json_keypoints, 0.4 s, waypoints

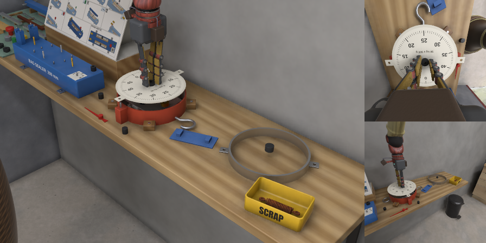R 679 -86 95, 0 0 -100, -98 18 0, 21. Camera -236 -845 723, 68 48 -55, 58 -82 0
{"arm": {"points": [679.5, -85.8, 215.2, 699.4, -89.2, 95.1, 658.5, -81.8, 95.3]}}

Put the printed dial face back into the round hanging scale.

{"arm": {"points": [679.8, -87.3, 214.5, 689.2, -89.0, 94.4, 669.3, -85.4, 94.5]}}
